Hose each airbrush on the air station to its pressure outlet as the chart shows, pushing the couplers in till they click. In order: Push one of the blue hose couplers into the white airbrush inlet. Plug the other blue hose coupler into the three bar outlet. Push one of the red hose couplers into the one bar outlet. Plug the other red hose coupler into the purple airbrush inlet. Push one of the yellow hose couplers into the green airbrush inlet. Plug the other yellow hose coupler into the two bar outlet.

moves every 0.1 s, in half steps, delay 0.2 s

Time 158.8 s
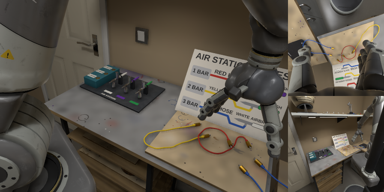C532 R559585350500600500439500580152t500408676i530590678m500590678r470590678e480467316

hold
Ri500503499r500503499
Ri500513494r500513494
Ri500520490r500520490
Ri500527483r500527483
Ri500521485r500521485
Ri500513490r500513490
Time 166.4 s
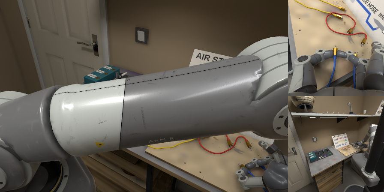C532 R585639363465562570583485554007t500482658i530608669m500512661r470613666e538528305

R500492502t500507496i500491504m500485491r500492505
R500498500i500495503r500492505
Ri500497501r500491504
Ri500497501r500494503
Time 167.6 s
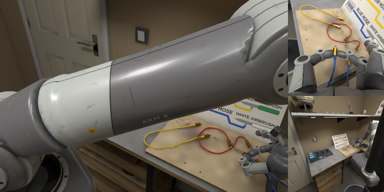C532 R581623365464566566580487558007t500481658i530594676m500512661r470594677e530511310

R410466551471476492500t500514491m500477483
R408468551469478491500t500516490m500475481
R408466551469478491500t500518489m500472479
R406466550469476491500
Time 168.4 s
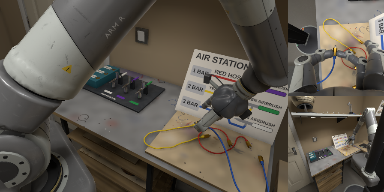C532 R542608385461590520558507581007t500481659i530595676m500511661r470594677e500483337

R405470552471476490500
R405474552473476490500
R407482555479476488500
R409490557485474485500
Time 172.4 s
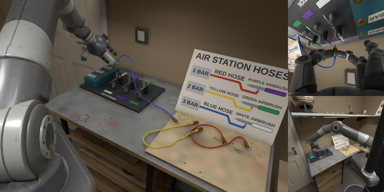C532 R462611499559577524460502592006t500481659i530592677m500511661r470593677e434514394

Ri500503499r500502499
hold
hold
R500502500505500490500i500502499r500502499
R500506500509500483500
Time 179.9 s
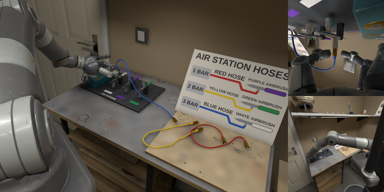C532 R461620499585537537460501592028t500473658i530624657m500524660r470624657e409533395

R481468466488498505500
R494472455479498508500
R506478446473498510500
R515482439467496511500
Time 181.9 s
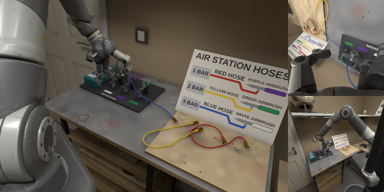C532 R481601448554582484427556539028t500473658i530624657m500524660r470624657e445489377

hold
hold
R498498500
hold
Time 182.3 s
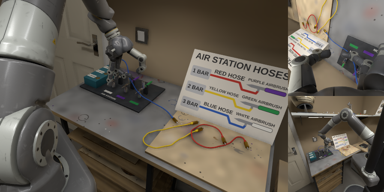C532 R489601449550585480421553530028t500473658i530624657m500524660r470624657e450491379

hold
R500500500
hold
R502500500
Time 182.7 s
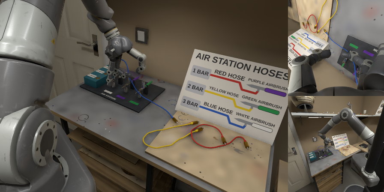C532 R489601449550584480421554530028t500473658i530624657m500524660r470624657e450491379

hold
hold
R506500500498498502500
R536498503489492509500
R568500506479486516500
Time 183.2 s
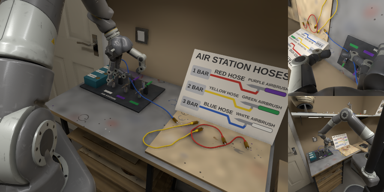C532 R490601449550584480421554529028t500473658i530624657m500524660r470624657e450491379

R576506502474482518500
R562512497473480516500
R545518490473478512500
R536524483473476510500
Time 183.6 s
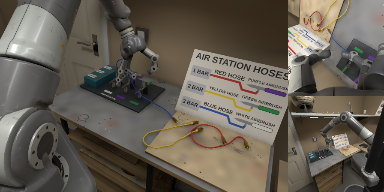C532 R504602449542586470412547509027t500473658i530624657m500524660r470624657e459498383

R534526481473476508500
R532526481473476508500
R530528478471476508500
R530528480471478508500
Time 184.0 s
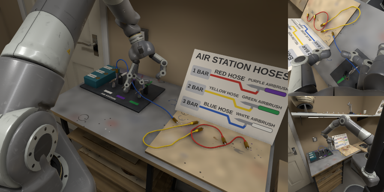C532 R512607445542582460409539483027t500473658i530624657m500524660r470624657e463504387

R530528480473478508500
R528528480473476508500
R530528478473476508500
R530528480473476508500
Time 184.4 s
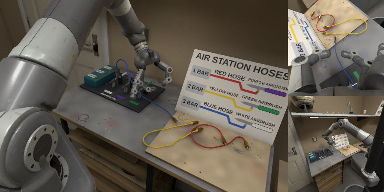C532 R518614440545575451412526459027t500473658i530624657m500524660r470624657e466512391

R528532482471478510500
R525534484471480510500
R519540490475482510500
R515542493479484512500
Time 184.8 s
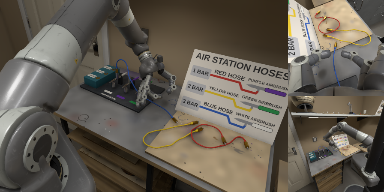C532 R524620436549567444420509441027t500473658i530624657m500524660r470624657e467521395

R508534497483490511500
R504524498489496507500
R500514500496498504500
hold
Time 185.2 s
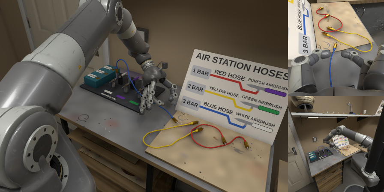C532 R526628435548563439425494434027t500473658i530624657m500524660r470624657e468530398

hold
hold
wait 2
R504506494500504500500
R511516487498510500500
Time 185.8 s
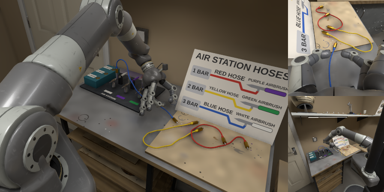C532 R526628435548563439425494434027t500473658i530624657m500524660r470624657e469531398

R522530476498520500500
R527540468500526500500
R527542470500526500500
R524538474500522500500
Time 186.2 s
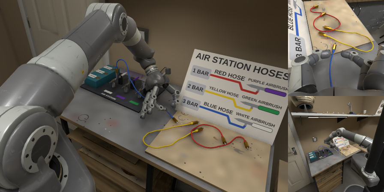C532 R530634431539563433417493445027t500473658i530624657m500524660r470624657e473538399

R516532481500514500500
R509526491500506500500
R502518496
R502510498
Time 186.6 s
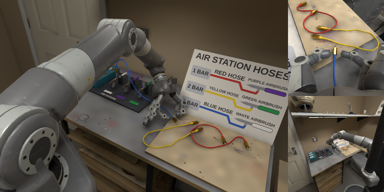C532 R534642426531562428411493455027t500473658i530624657m500524660r470624657e478547399

hold
Rt500500501
hold
hold
Rt500504501m500495500
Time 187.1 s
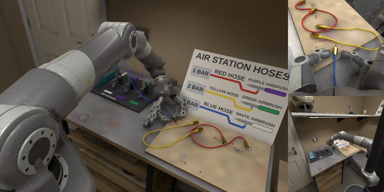C532 R534643426532563429411494455027t500474657i530624657m500524660r470624657e478547399

hold
Rm500494500
Rt500503500m500494499
Rt500503500m500494499
Rt500503500m500495500
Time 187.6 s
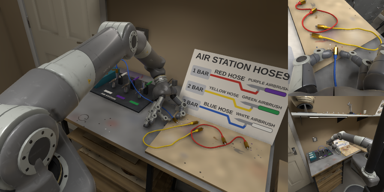C532 R534643426532563429411494455018t500477658i530624657m500519660r470624657e478547399

Rt500504500m500495500
Rt500504500m500495500
Rt500502499i500500501m500495498r500500501
Rt500508495i500495505m500486491r500495504
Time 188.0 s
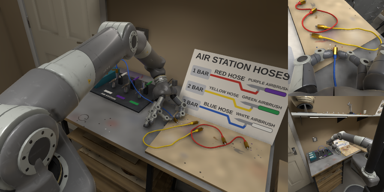C532 R534643426532563429411494455010t500480658i530624657m500513660r470624657e478547399

Rt500514491i500493506m500477483r500493506
Rt500516490i500491508m500475481r500490508
R500500500t500518490i500491507m500473481r500491507
R502494498i500493505r500492506
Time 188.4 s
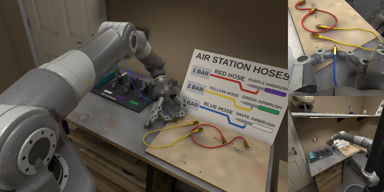C532 R534643426531563429411493455008t500481657i530618663m500512660r470619662e478547399

R502486498i500495504m500472481r500493505
R502478498i500495503m500472480
R500472500
R500472500t500514492m500476484r500501499
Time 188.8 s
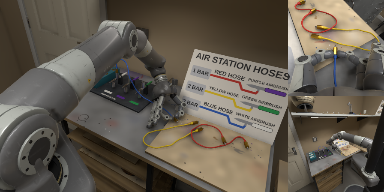C532 R534641426531563428411492455007t500482658i530611668m500512660r470608671e478545398

R500480500t500511494i500501499m500481488r500499500
R500490500t500508496m500486492r500501499
Ri500505497r500504497
R500500500i500507496r500507496
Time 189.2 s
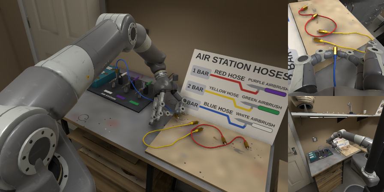C532 R534636426531563429411493455007t500482658i530600675m500512661r470601675e478541398

hold
R500494500500500498500
R500482500502502498500
R496466502508504497500
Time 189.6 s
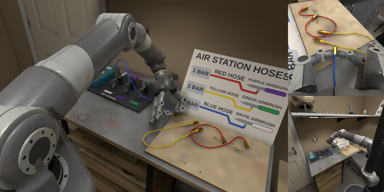C532 R534635426532562429411493455007t500481658i530606672m500512661r470605672e477541398

R490452503512504495500
R477442512517506491500t500509495i500501499m500484490r500501499
R462440523521510490500t500508495m500486491
R445444534525514488500t500510494m500483489
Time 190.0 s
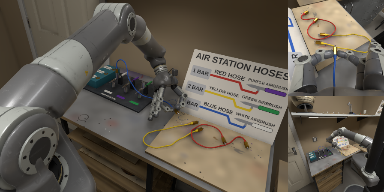C532 R532627427532566432410500457007t500481658i530607671m500512661r470607671e476529395

R432452543529516486500t500511493m500480487
R424458548529518484500t500513492m500478485
R422460550529518484500t500515491m500475483
R422460550529518486500t500517490m500473481
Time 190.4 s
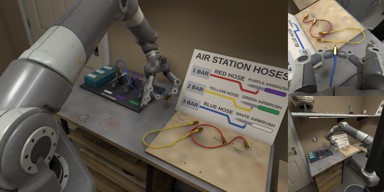C532 R519616435533576444407517469007t500481658i530603673m500512660r470603673e469515392

R422460548529516486500t500517489m500472479
R426462550529516486500
R427462554529516486500
R435464559531514489500
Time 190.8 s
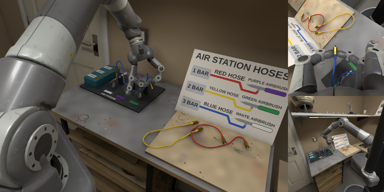C532 R502607447536583457407534487007t500482658i530603673m500512660r470603673e460506389

R448466568533512491500
R464468577535508493500
R477470588536504497500
R484472593538502499500
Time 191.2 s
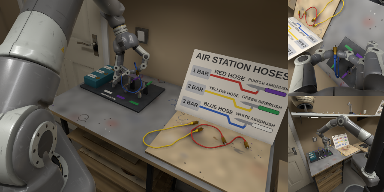C532 R489600461540588474410542507007t500482658i530603673m500512660r470603673e453503388

R490474596538502497500
R488476595538502497500
R484478595540502499500t500519489m500471480
R478488591538504499500
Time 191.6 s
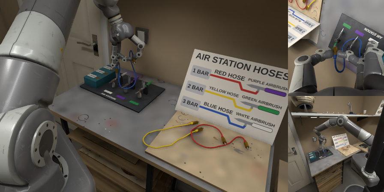C532 R485594483541591498411541521007t500482658i530603673m500512660r470603673e451505389

R471500582538506501500
R458516575536510505500
R446528566536512507500
R441536561535514509500
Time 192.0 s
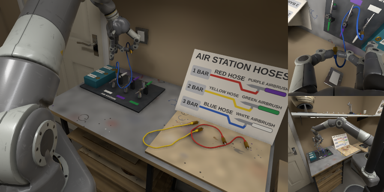C532 R480592502541589520413532536007t500482658i530603673m500512661r470603673e449509392

R437540557535516509500
R439540557533516509500t500519488m500470478
R439542555531514509500
R446544548527510508500
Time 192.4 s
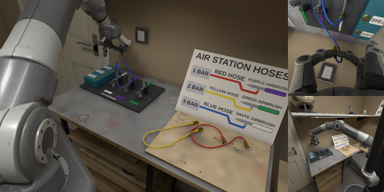C532 R466601516540584537417516554007t500482659i530603673m500512661r470603673e442516396

R457548539523508508500
R472548528518504505500
R480548518510500503500t500522486m500470477
R487542509
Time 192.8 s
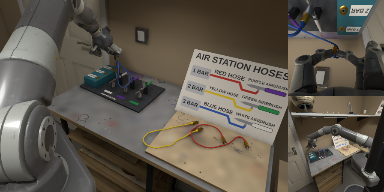C532 R457611525539579548422501563006t500481659i530603673m500510662r470603673e436525399

R492530505
R494518505
hold
R494502503502500500500
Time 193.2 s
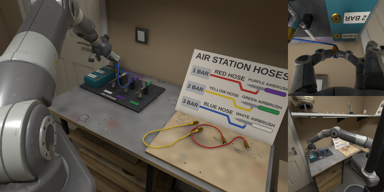C532 R456619526539578550422499563006t500481660i530603673m500510662r470603673e435529400

hold
hold
hold
hold
